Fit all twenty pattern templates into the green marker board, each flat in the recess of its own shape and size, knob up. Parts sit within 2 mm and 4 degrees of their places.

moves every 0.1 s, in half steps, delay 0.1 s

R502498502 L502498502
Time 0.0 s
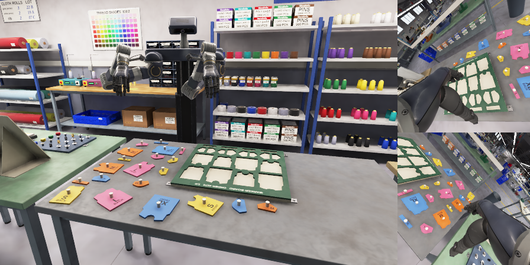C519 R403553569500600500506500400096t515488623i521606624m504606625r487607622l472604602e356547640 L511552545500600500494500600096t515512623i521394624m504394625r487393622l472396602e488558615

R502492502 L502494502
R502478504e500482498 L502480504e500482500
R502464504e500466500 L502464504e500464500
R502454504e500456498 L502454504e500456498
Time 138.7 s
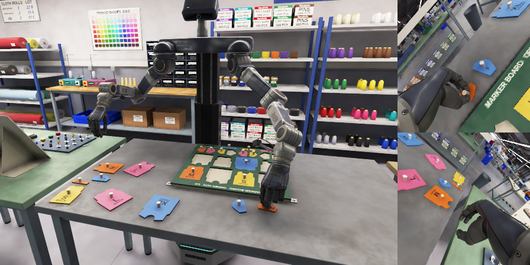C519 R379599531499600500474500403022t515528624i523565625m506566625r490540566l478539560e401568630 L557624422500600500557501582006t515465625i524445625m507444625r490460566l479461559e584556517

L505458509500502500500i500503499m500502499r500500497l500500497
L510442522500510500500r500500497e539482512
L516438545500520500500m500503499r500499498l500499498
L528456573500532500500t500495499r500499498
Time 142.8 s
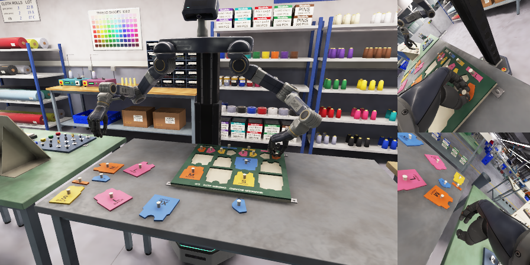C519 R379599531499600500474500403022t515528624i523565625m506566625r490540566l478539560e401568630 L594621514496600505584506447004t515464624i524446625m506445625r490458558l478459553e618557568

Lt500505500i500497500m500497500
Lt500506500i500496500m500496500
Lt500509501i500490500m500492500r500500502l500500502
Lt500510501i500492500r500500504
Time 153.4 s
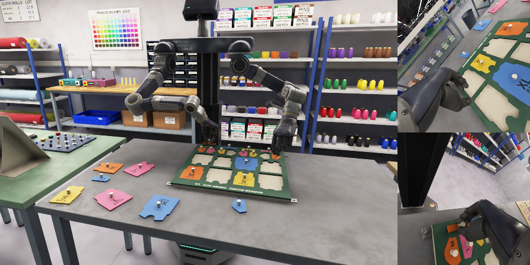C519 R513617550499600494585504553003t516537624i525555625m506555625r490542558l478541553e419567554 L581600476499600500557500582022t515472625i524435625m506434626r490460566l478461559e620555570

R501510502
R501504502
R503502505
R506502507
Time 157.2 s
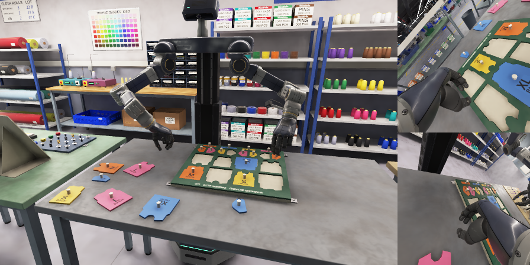C519 R455610509502600500589498545019t515531624i524564625m506564625r490540566l478539559e399555562 L581600476499600500557500582022t515472625i524435625m506434626r490460566l478461559e620555570

R419504445499504504500
R437516457
R455526471
R473526485
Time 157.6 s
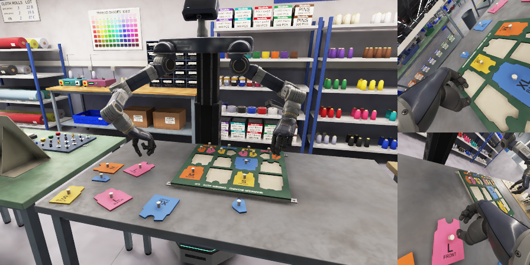C519 R436612497501600500591499542022t515529624i524566626m506566625r490540566l479539560e401550556 L581600476500600500557500582022t515472625i524435625m506434626r490460566l478461559e620555570

R486524493
R496516499
R501506502
R499502502
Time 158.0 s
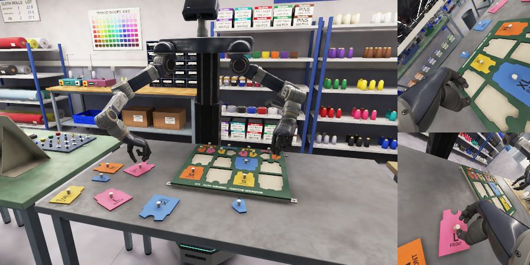C519 R432617494500600500590500543022t515529624i524566626m506566625r490540566l479539560e404550553 L581600476500600500557500582022t515472625i524435625m506434626r490460566l478461559e620555570

hold
hold
hold
R499516504498502501500
R499534504
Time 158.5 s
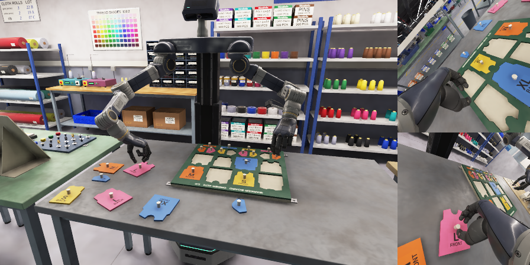C519 R432617494500600500590500543022t515529624i524566626m506566625r490540566l479539560e404550553 L581600476500600500557500582022t515472625i524435625m506434626r490460566l478461559e620555570

R499532502500502500500
R501520502t500503500i500494499m500497500
R501510502t500504500m500496500
Ri500494500
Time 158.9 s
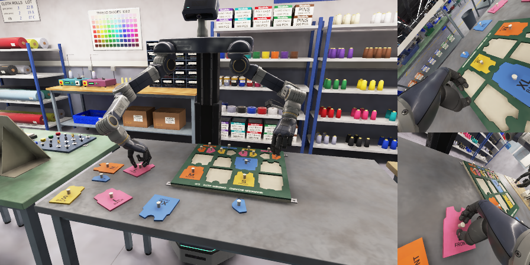C519 R432624494500600500591500541021t515529624i524565626m506565625r490540566l479539560e406553553 L581600476500600500557500582022t515472625i524435625m506434626r490460566l478461559e620555570

Rt500503500i500496500m500496500
Rt500503500i500496500m500496500
Rt500503500i500495500m500496500
Rt500503500i500495500m500496500
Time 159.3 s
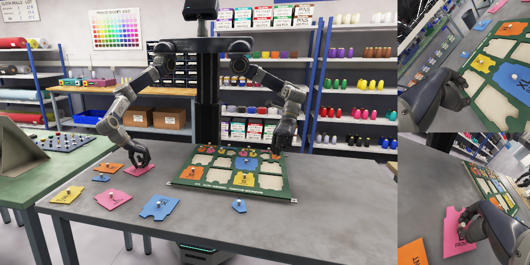C519 R432624494500600500591500541010t515534624i524558625m506560625r490540566l479539560e407553553 L581600476499600500557500582022t515472625i524435625m506434626r490460566l478461559e620555570

Rt499503500i500495500m500496500
Rt499499500i500500499m500496500
Rt500501500i499498500m500499500
Rt501506498i499497499m500499499r500500498l500500498
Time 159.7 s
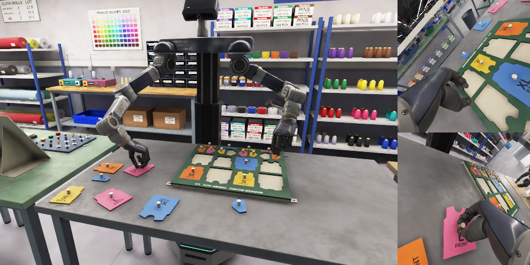C519 R432624494500600500591500541006t515534624i524554625m506556625r490540566l479539560e407553553 L581600476499600500557500582022t515472625i524435625m506434626r490460566l478461559e620555570

Rm500500499r500500497
R501498502t501507498m500498499l501500497
R501480504r500500497e492486500
R505456505500504500500i499497499r500500497l501501498
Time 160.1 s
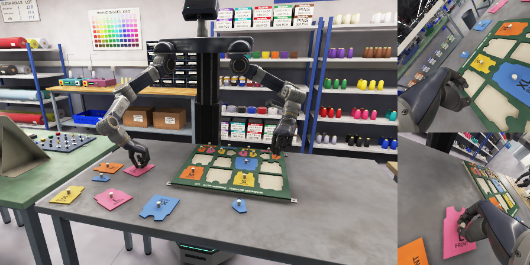C519 R433624494500600500591500541005t515535624i524554626m506556625r490540563l479539557e407553553 L581600476499600500557500582022t515472625i524435625m506434626r490460566l478461559e620555570

R514442507500518500500i499496499l500501498
R527440509500532500500m500497499r500501498
R539458512500546500500t501507499r500501498l500501498
R547480514501556498500e472520551
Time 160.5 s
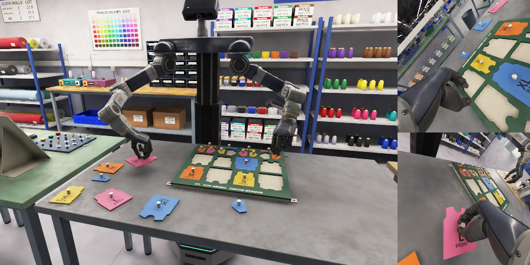C519 R437612495499600499597501524004t515535624i524553626m507556625r490541560l479540555e400551558 L581600476499600500557500582022t515472625i524435625m506434626r490460566l478461559e620555570

R551494513501558498500t501507498r500501498e477522552
R551498513501560498500e484526550
R551500513499560498500e488526549
R552498515499560498500e491522542
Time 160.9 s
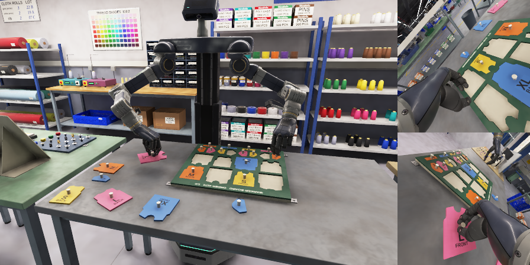C519 R448611498500600501598500479004t515536624i524554626m507556625r490542559l479541553e395556570 L581600476499600500557500582022t515472625i524435625m506434626r490460566l478461559e620555570

R552498515501560498500e495518535
R551498513499560498500
R554500515499560498500
R554500515499560498500
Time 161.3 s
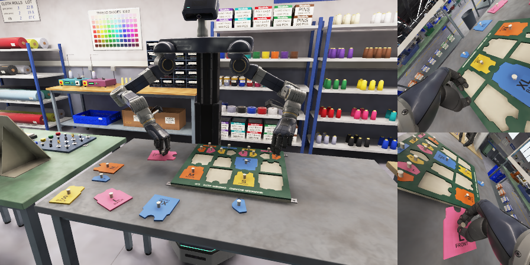C519 R460611500501600500578499438004t515536624i524554626m507556625r490542559l479541553e393560578 L581600476500600500557500582022t515472625i524435625m506434626r490460566l478461559e620555570

R552498515499560498500
R552498515499560498500
R551498511499560498500
R551498511498562499500
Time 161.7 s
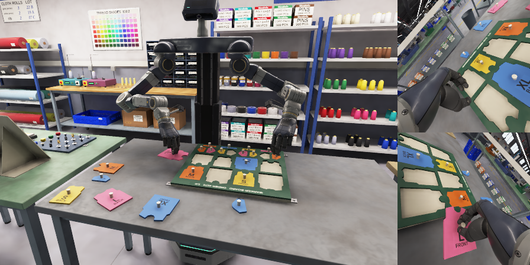C519 R473611503503600499543498410004t515536624i524554626m507556625r490542559l479541553e400569580 L581600476500600500557500582022t515472625i524435625m506434626r490460566l478461559e620555570

R551500513498562499500
R551500513500560500500
R549500514500560500500e580530460
R550502516498560501500e580516451
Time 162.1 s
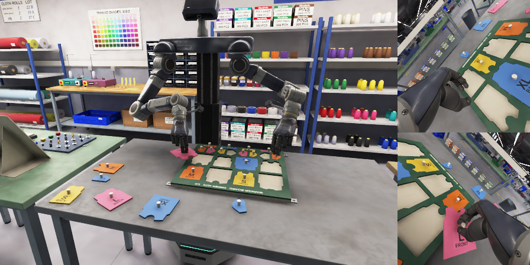C519 R484610505504600497498497400004t515536624i524554626m507556625r490542559l479541553e417582577 L581600476500600500557500582022t515472625i524435625m506434626r490460566l478461559e620555570

R552502515498560501500e583506447
R551500513500560500500e584496444
R547500512500554500500e580490449
R540502512498546499500e570488458
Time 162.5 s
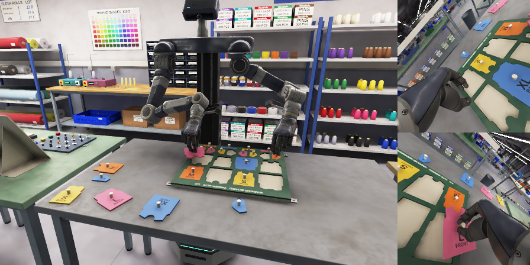C519 R496611508502600495454496411004t515536624i524554626m507556625r490542559l479541553e436584566 L581600476500600500557500582022t515472625i524435625m506434626r490460566l478461559e620555570

R532506512498538499500m499496498l500500499
R525508508500530500500
R516512506500520500500
R509514504500510500500
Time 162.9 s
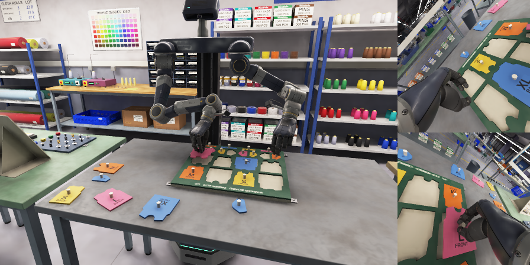C519 R503613509500600494431496427004t515536624i524554626m506556625r490542558l478541553e449582559 L581600476499600500557500582022t515472625i524435625m506434626r490460566l478461559e620555570

R503510503500504500500
R501504502
R499502502
hold
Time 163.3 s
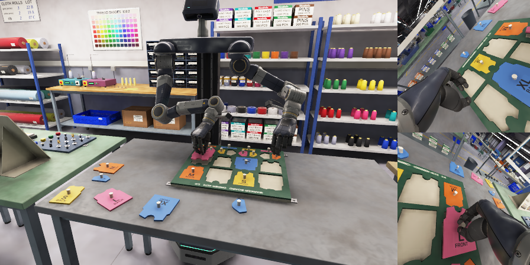C519 R504615510500600494429495430004t515536624i524553626m506556625r490542558l478541553e451581559 L581600476499600500557500582022t515472625i524435625m506434626r490460566l478461559e620555570

hold
hold
R496508501499496498500
R496518501499494496500
R496520501
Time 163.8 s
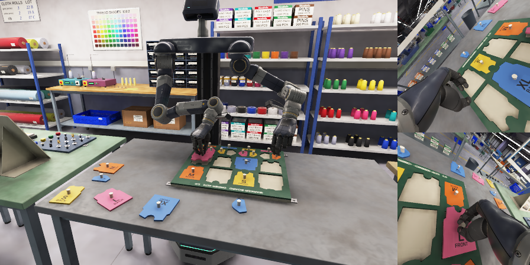C519 R503616509501600493430496428004t515536624i524553626m506556625r490542558l478541553e451582560 L581600476499600500557500582022t515472625i524435625m506434626r490460566l478461559e620555570

R497516503
R499508502
R499502504
R496500507
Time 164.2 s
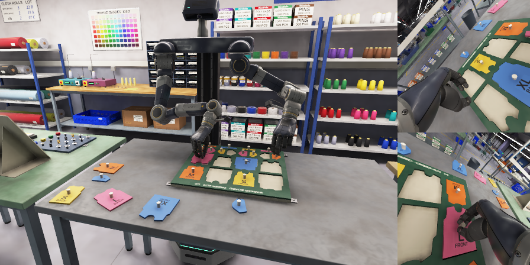C519 R503619509502600493431496428004t515536624i524553626m506556625r490542558l478541553e449583561 L581600476499600500557500582022t515472625i524435625m506434626r490460566l478461559e620555570

R494502510502500499500
R496502507502500501500
R499504502505500503500
R500504500505500505500
